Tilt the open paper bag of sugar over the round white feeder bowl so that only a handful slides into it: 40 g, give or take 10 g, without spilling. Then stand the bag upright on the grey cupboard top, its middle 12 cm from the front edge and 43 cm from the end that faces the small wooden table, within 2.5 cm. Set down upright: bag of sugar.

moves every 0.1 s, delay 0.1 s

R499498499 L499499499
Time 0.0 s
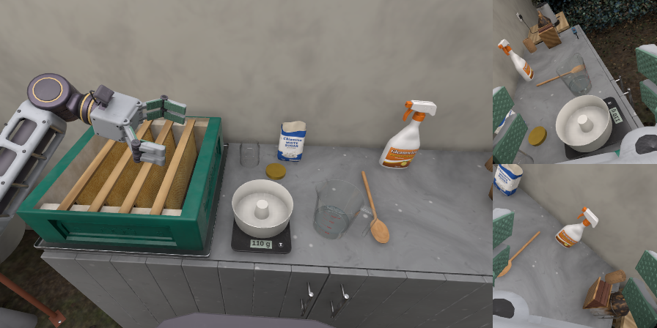C544 R610535322502552586591463519112e649576215 L464576354595528489486512402112e376606276

hold
Re501503505
R500499498e500507509
Re499507511 L500498499
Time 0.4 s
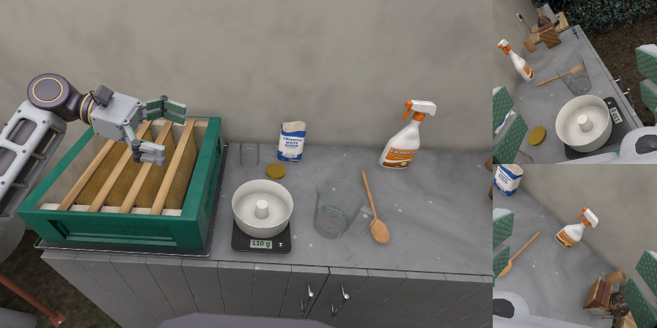C544 R610535322502552586591463520112e649577216 L464576354595528489486512402112e376606276

hold
R499498499e500505509
Re500507511
Re500506511
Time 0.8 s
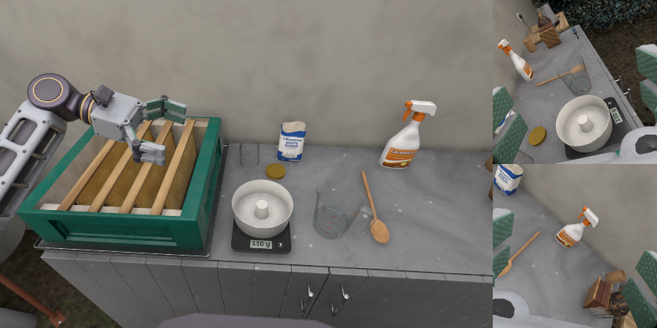C544 R610535322502552586591463520112e649581220 L464576354595528489486512402112e376606276

Re499504511
Re499506510
Re499506510
Re499506510
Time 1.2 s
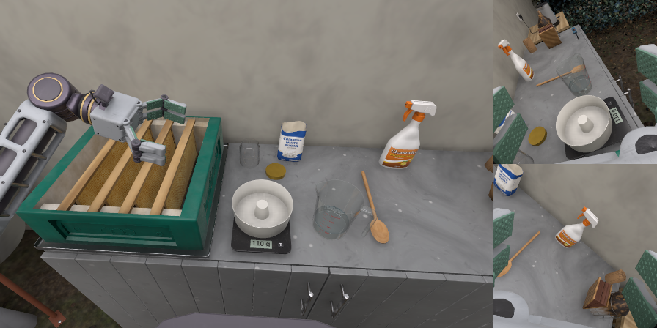C544 R610535322502552586591464520112e648584225 L464576354595528489486512402112e376606276

Re499506510
Re498506511
Re498506512
Re498506512
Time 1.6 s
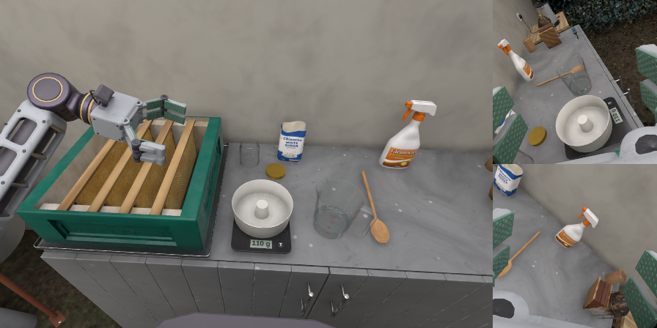C544 R610535322502552586591464520112e648586228 L464576354595528489486512402112e376606276

Re497507512
Re497506513
Re497507513
Re496507514
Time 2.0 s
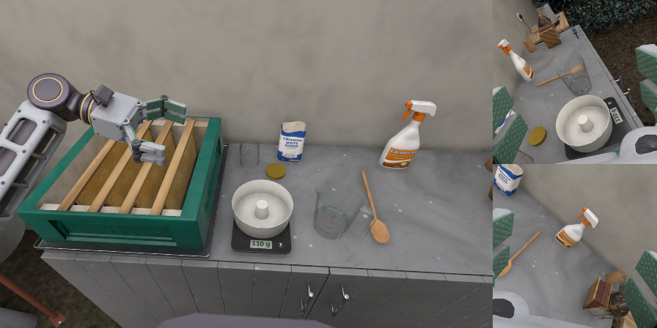C544 R610535322502552586591463520112e646589233 L464576354595528489486512402112e376605276

Re496506514
Re495507516
Re495507515
Re495507515
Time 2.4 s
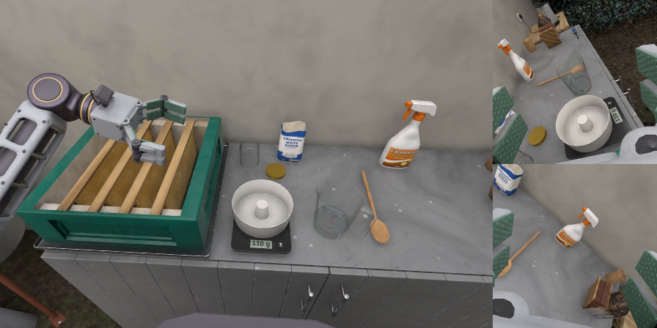C544 R610535322502552586591463520112e644593239 L464576354595528489486512402112e376606276

Re494507516
R499499499e494507515
R495502504500501500500e496504510
R491507509500502501500
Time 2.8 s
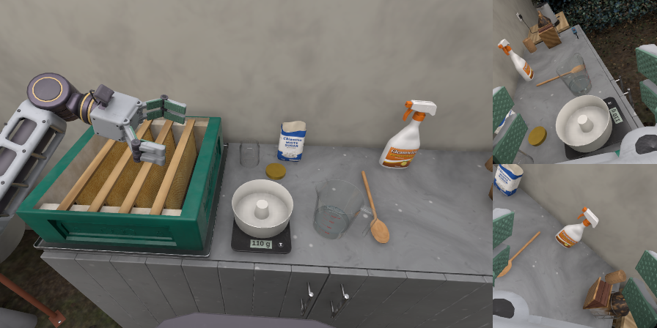C544 R610535322502552586591464520112e641596246 L464576354595528489486512402112e376606276

R485515518499502502500
R480521525499502503500
R476526531499503504500
R473529534499504504500
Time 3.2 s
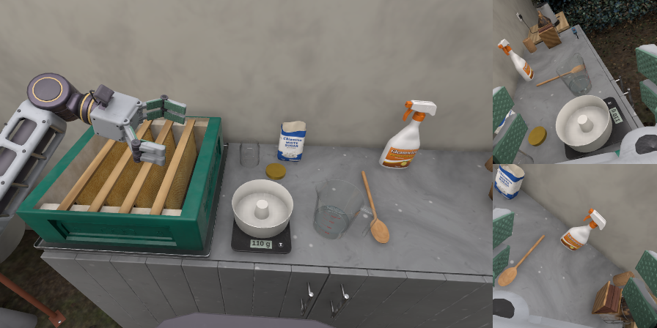C544 R603543331504553585593467517112e641596246 L464576354595528489486512402112e376606276

R473529534499504504500
R474527532500503504500
R475525530500502504500
R476524529500502503500e501489515
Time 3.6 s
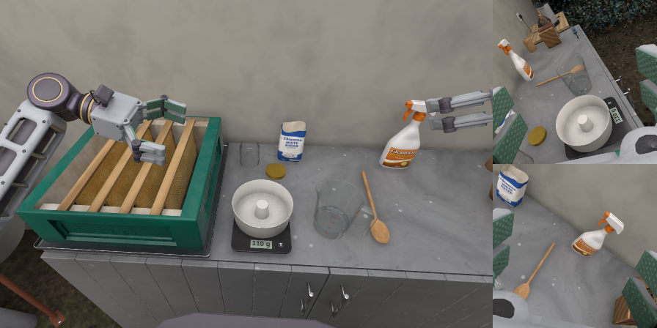C544 R592555346506555583595472512112e643592247 L464576354595528489486512402112e376606276

R477524529500503504500
R476526531500503504500
R474528534499503504500
R473528535499503504500
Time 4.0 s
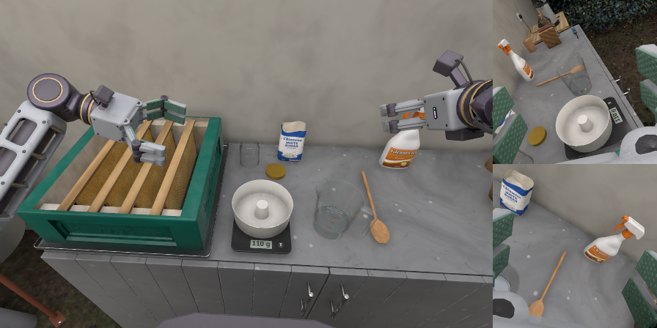C544 R581568362507557582597478506112e639592260 L464576354595528489486512402112e376606276

R472529536499504505500
R472529536500504505500
R471529536500503504500
R472529535499503504500
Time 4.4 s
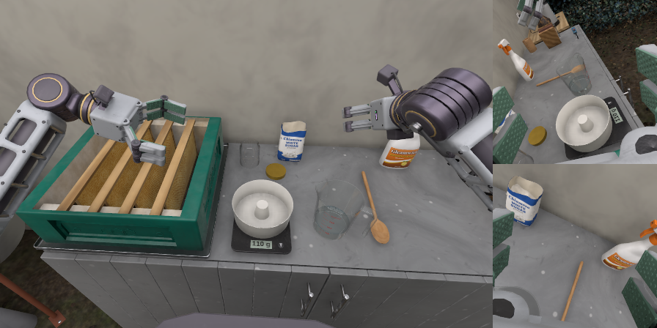C544 R571579375508559581599484502112e630598270 L464576353595528489486512402112e376606276

R472529535499504504500e475507527
R472530536499504504500e480498526
R473530536500503505500e484489526
R473529536500503505500e484486526
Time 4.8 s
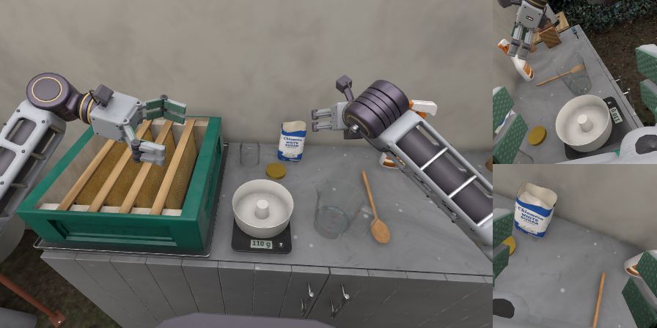C544 R559592391510561579599489496112e620601281 L464576353595528489486512402112e377606276

R474529535499504504500e482485527
R473529536499504505500e480482529
R474528535499503505500e480479528
R477526532499503504500e478482526
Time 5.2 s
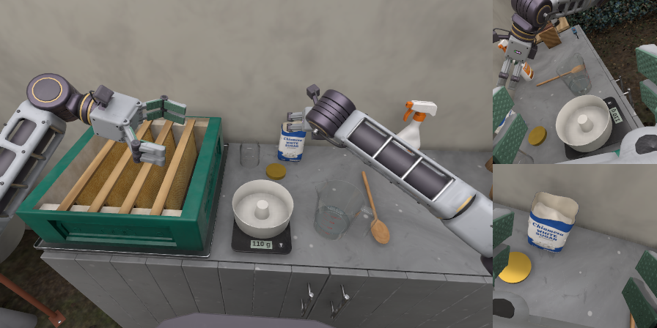C544 R546607409511563577599496490112e610593295 L464576353595528489486512402112e377606275

R480521528500503504500e478484522
R485516520500502503500e481490516
R491508512500501502500e487492511
R497503504e494496505
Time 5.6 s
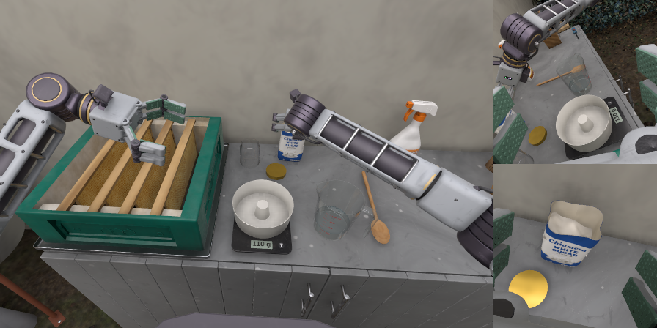C544 R539614417512564576599499486112e604588301 L464576353596528489486512402112e377605275

R500499501
hold
hold
hold
hold
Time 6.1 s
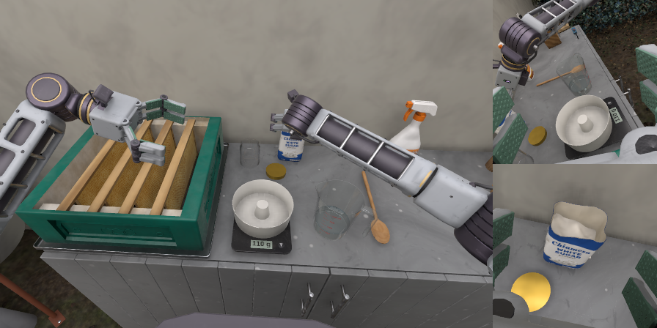C544 R538615419511564576599499486112e603587303 L464576353596528489486512402112e377605275

R502497498
hold
R502497498
hold
hold
